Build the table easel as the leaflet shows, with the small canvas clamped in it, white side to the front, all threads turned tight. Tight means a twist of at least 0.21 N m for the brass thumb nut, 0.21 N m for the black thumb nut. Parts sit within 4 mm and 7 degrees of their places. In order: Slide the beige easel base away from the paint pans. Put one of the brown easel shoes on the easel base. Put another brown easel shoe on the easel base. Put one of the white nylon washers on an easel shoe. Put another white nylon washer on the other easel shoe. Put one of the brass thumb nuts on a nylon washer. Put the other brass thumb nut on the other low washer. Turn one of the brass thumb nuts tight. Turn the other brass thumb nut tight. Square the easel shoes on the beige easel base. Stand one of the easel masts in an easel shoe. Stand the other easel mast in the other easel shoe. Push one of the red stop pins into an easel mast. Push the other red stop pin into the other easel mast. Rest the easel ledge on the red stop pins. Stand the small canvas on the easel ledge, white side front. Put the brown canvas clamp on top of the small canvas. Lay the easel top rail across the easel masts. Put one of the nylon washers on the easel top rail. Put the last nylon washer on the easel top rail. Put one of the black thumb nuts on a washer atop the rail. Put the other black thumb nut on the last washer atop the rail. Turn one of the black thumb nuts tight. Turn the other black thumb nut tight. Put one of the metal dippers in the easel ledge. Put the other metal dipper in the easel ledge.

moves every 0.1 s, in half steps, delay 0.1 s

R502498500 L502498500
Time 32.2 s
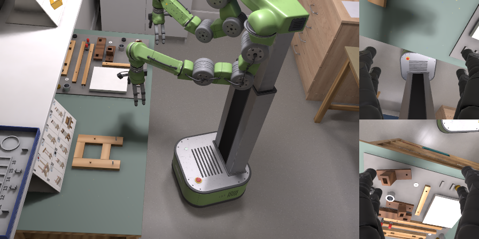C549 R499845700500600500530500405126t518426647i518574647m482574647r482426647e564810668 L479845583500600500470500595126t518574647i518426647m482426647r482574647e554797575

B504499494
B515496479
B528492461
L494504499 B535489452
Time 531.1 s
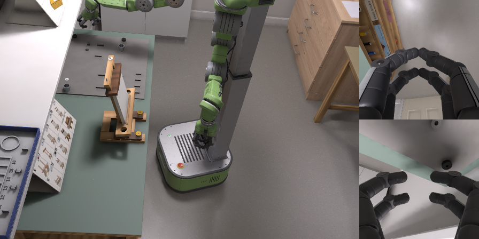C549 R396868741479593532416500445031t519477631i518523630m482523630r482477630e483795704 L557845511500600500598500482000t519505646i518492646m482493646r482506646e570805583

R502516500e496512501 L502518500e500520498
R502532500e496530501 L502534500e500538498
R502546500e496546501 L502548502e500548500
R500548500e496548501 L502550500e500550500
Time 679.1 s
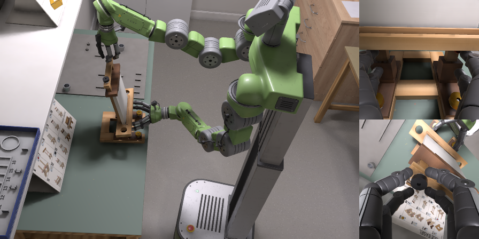C549 R448793584502600500573498432017t518483646i518517647m482516647r482483647e520753580 L475872568402521499499500600125t519571646i518430646m482430647r482570647e567828505

R504498499498386500500e496502501
R504498499498386500500e498502500
R504498499498388500500e498502500
R504498497498388500500e498502500
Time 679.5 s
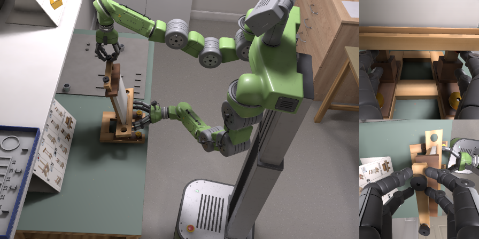C549 R448793584502600500600498507017t518483646i518517647m482516647r482483647e520753580 L475872568402521499499500600125t519571646i518430646m482430647r482570647e567828505

R504498497498386500500e498500500
R504498497498386500500e498500500
R504498497498386500500e498500500
R504500497498386500500t500505500i500495500m500494500r500505500
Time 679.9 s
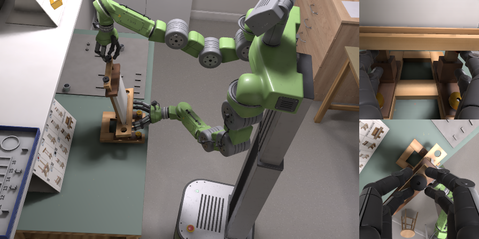C549 R448793584502600500563498578017t518483646i518517647m482516647r482483647e520752580 L475872568402521499499500600125t519571646i518430646m482430647r482570647e567828505

R502498500496388501500e500496502
R502498500498412500500i500495500r500505500
R504498499500456500500t500505500i500495500m500494499r500505500
Ri500495500m500494499r500505500
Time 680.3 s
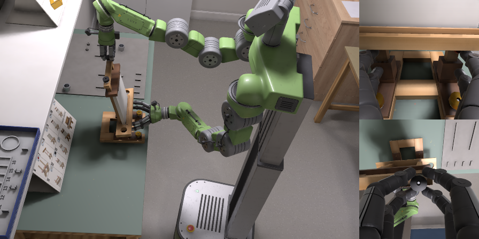C549 R447793584502600500498500600008t518488646i518512647m482511647r482488647e521751580 L475872568402521499499500600125t519571646i518430646m482430647r482570647e567828505

Rt500505500i500495500m500499500r500505500
Rt500506500i500495500r500505500
R504500497500524500500t500502499i500498499m500498499r500502499
R504500499500564502500t500504498i500494497m500492497r500506497
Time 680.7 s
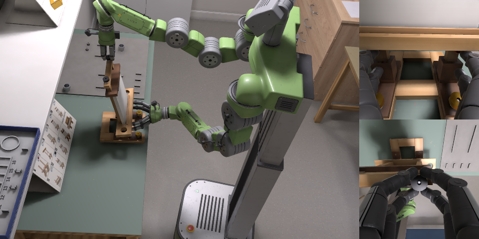C549 R448793584502600500498500600000t519492647i518509647m482510647r482492647e521751580 L475872568402521499499500600125t519571646i518430646m482430647r482570647e567828505

R504500499502596502500t500506496i500489494m500487494r500510494
R502498500502606500500t500510496i500486494m500484494r500514494
R504496497502608500500m500485494
R504496497502608500500e496504501
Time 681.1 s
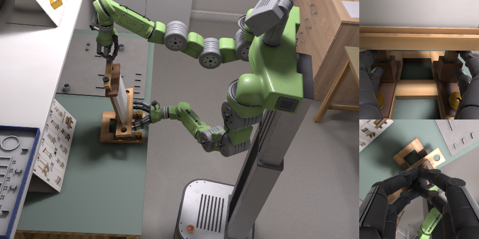C549 R447793584502600500561499579000t519495645i518503645m482505645r482496645e520755580 L475872568402521499499500600125t519571646i518430646m482430647r482570647e567828505

R504496497502608500500e498496500
R504496497502608500500t499508496e498496500
R504496497502608500500e498498500
R504496497502608500500t499507497i500492497m500490495r500509496e496500501
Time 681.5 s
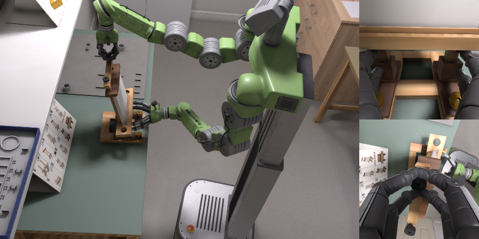C549 R448793584502600500599498513000t519495646i518503645m482504646r482498645e520756580 L475872568402521499499500600125t519571646i518430646m482430647r482570647e567828505

R502498500502608500500t499506498i500494498m500491496r500506497e496502501
R504498499502608500500i500494498r500507497e498500500
R504498499502608500500r500507496e498500500
R504498497502608500500t499508496i500493497m500489495r500508496e498500500
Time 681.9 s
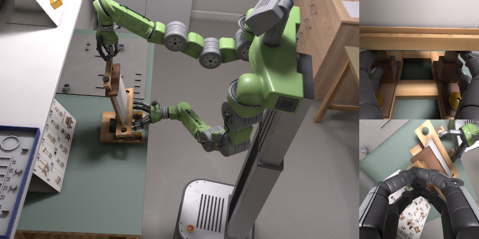C549 R448793584502600500579498439000t519494647i518502644m482505646r482498646e519755580 L475872568402521499499500600124t519571646i518430647m482430647r482570647e567828505

R502498500502608502500t499507497i500495498m500491496r500506497e498500502
R502498500502610502500t499508496i500495498m500490495e498502502
R504498499500610502500e498504502
R504498499500608502500m500490495e498504502
